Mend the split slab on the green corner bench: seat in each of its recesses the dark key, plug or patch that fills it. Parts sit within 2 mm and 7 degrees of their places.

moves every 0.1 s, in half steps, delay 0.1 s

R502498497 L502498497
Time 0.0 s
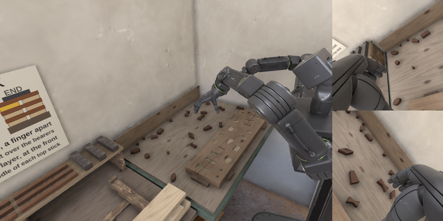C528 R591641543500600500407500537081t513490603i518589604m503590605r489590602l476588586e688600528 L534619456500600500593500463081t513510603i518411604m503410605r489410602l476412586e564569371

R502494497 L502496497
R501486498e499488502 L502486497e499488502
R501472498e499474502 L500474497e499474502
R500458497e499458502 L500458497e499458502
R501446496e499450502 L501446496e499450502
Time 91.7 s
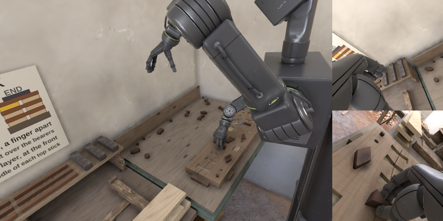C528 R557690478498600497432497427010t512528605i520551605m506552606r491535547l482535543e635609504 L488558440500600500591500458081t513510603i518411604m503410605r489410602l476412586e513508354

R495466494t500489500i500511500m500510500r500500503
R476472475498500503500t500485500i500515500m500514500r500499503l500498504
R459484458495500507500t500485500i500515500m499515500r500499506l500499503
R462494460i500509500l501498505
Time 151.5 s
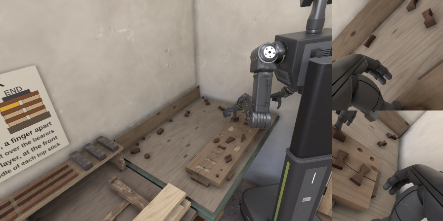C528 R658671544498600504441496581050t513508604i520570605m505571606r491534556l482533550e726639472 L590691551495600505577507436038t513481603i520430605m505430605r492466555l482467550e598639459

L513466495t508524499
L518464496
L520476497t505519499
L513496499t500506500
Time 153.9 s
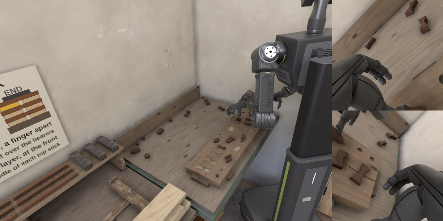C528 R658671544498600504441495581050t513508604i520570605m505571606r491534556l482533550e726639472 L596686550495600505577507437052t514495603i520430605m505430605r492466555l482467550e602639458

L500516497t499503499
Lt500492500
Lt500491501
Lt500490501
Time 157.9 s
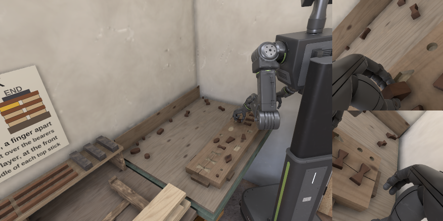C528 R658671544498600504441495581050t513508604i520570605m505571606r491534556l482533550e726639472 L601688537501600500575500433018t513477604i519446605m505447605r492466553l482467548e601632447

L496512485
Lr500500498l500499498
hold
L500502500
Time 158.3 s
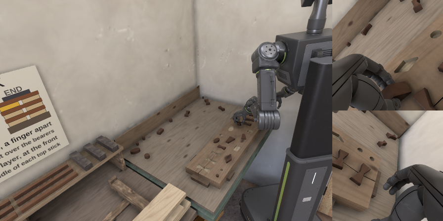C528 R658671544498600504441495581050t513508604i520570605m505571606r491534556l482533550e726639472 L599690532501600500575500433017t513477604i519446605m505447605r492466550l482467545e599630443

Lr500499498l500499498
hold
Lt501490498i500505499m500505498l500500499
Lt500497499i500502499m500502499r500501501l500500501
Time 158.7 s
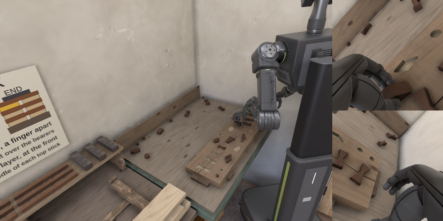C528 R658671544498600504441495581050t513508604i520570605m505571606r491534556l482533550e726639472 L599690531501600500575500433017t513477604i519447605m505447605r492465548l482465543e599630443

Lt500501500i500499500m500499500r500501501
Lt500501500i500498500l500500501
Lt500501500i500498500m500498500
Lt500502500i500497500m500497500
Lt500506500i500494500m500492500r500500501l500500501
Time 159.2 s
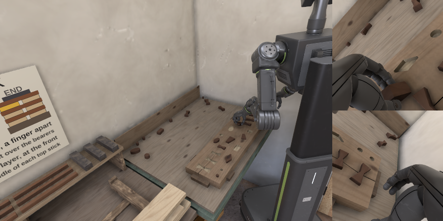C528 R658671544498600504441495581050t513508604i520570605m505571606r491534556l482533550e726639472 L599690532501600500575500433021t513479604i520445605m506446605r492466549l482465544e599630443

Lt500511500i500489500m500487500r500500502l501502502
Li500489500m500488500r499499504l500501502
Li500492500r499500504l501502503
Lr500500502
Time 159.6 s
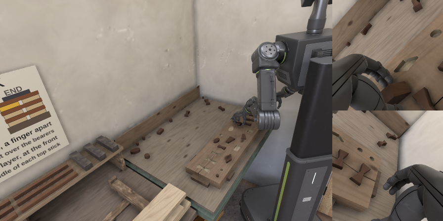C528 R658671544498600504441495581050t513508604i520570605m505571606r491534556l482533550e726639472 L599690532501600500575500433037t513486604i520437605m506436605r492466550l482466545e599630443

Lr500500502l501501502
Li500499500r500500502
Ll500500501
Ll500500501
Lr500500501
Ll500500501
hold
Ll500499501
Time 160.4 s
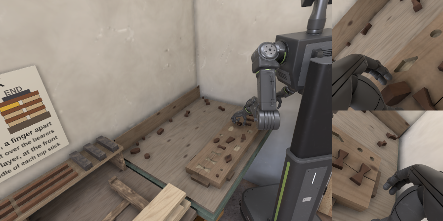C528 R658671544498600504441495581050t513508604i520570605m505571606r491534556l482533550e726639472 L599690532501600500575500433047t512491604i520431605m506431605r492466555l482468550e599630443

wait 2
L495498507500496500500
L492496511499492502500
L488494513
L488492513
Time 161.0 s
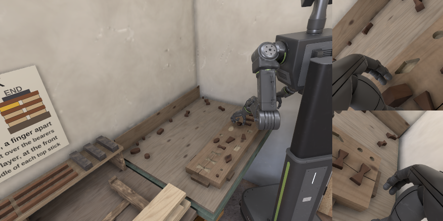C528 R658671544498600504441495581050t513508604i520570605m505571606r491534556l482533550e726639472 L598690532500600500576500435047t512491604i520431605m506431605r492466555l482467550e600631444

L489488512
L487486511
L487486511
L487488511
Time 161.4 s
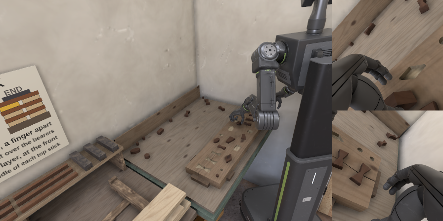C528 R658671544498600504441495581050t513508604i520570605m505571606r491534556l482533550e726639472 L596688534500600500577500436047t512491604i520431605m506431605r492466555l482467550e600632446

L486488512
L483490513
L482494514
L483496513
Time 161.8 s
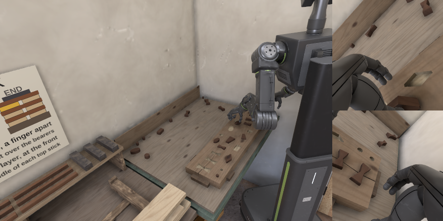C528 R658671544498600504441495581050t513508604i520570605m505571606r491534556l482533550e726639472 L594686537500600500577500436047t512491604i520431605m506431605r492466555l482467550e598633447

L489498509
hold
hold
L502500501
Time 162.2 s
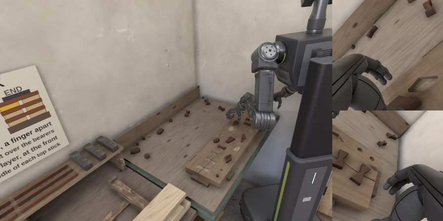C528 R658671544498600504441495581050t513508604i520570605m505571606r491534556l482533550e726639472 L592686538500600500577500436047t512491604i520431605m506431605r492466555l482467550e597633449

hold
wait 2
L505498496500512500500
L509498491500526500500
L513498489500536500500
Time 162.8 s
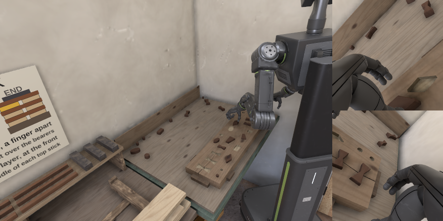C528 R658671544498600504441495581050t513508604i520570605m505571606r491534556l482533550e726639472 L592686538500600500576500435047t512491604i520431605m506431605r492466555l482467550e596633449

L514498488500540500500e441470483
L513498489503540500500e439470486
L513498489501538498500e442470488
L509498491501526498500e459478493
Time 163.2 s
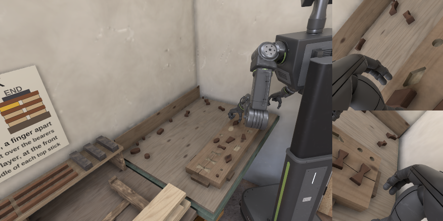C528 R658671544498600504441495581050t513508604i520570605m505571606r491534556l482533550e726639472 L594686536500600500558500418047t513491604i520431605m506431605r492466555l482467550e588629446

hold
L504500498500504500500
L502500501
hold
hold
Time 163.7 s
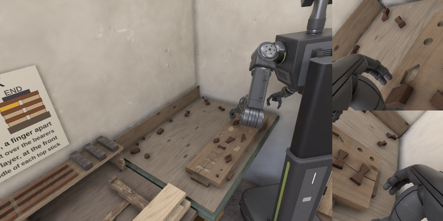C528 R658671544498600504441495581050t513508604i520570605m505571606r491534556l482533550e726639472 L595686535500600500550500414047t513491604i520431605m506431605r492466555l482467550e583626445

L500512500t500495500i500505500m500505500
L498522499
L501524498t500495500i500505500m500505500
L501518498t500496500i500505500m500505500
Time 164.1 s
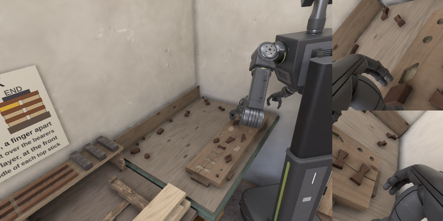C528 R658671544498600504441495581050t513508604i520570605m505571606r491534556l482533550e726639472 L595688535500600500551500414039t513487604i520435605m506435605r492466555l482467550e583626445

Lt500496500i500504500m500505500
L500504500t500496500i500504500m500505500
Lt500496500i500504500m500505500
Lt500496500i500504500m500505500
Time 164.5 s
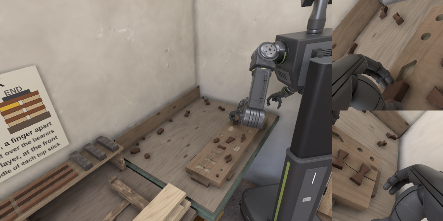C528 R658671544498600504441495581050t513508604i520570605m505571606r491534556l482533550e726639472 L595690535500600500551500414030t513483604i520440605m506441605r492466555l482467550e583627445

Lt500496500i500504500m500505500
Lt500496500i500504500m500505500
Lt500496500i500504500m500505500
Lt500501500i500504500m499500500
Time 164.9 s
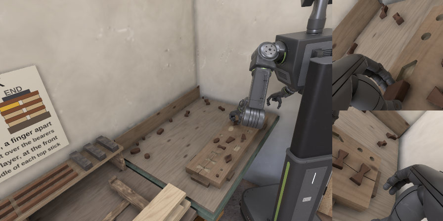C528 R658671544498600504441495581050t513508604i520570605m505571606r491534556l482533550e726639472 L595690535500600500551500414022t513479605i520444605m506446606r492466555l482467550e583627445

L505498513500498500500t500496499i500501500m500502499
L515492538500492500500t501491498i499502499m500503498r500500498l500500498
L521488557500488500500t501486497i499503499m500506498
L522484562502486501500t501490498m500504499r500500497l501500498
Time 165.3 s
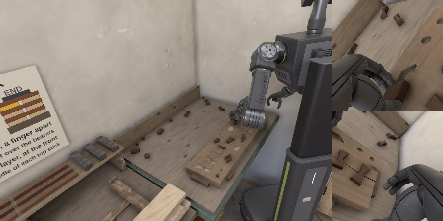C528 R658671544498600504441495581050t513508604i520570605m505571606r491534556l482533550e726639472 L596689538500600500553500415020t513478604i520445605m506447605r492466555l482467549e585628447

L517488549502490501500i500505499m500505499l501500498
L510492527t500491498m500506498r500500498
L505496511500498500500r500500498l500500498
Lr500500498l500500498
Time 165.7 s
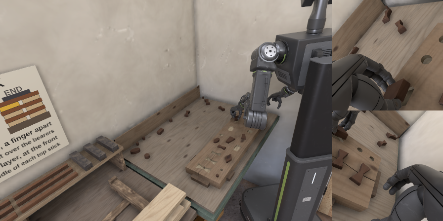C528 R658671544498600504441495581050t513508604i520570605m505571606r491534556l482533550e726639472 L599687546500600501557501418019t513477604i520445605m506447606r492466552l483467547e590635454

Lt500490497i499505498r500500498
Lr500500498l500499498
L501500498500502500500t501489497i499506498r500500498
L501506496503510500500r500499498l500499498
